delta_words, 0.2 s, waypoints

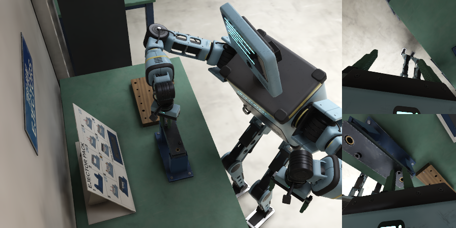R -41 1343 1050, 0 100 0, -94 0 34, 19. L 373 1232 642, 1 100 0, -74 0 67, 110. Base. Camera 1510, -1 77 64, 100 1 0

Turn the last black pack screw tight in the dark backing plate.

R right 0 ccw 28 L right 0 B500500500
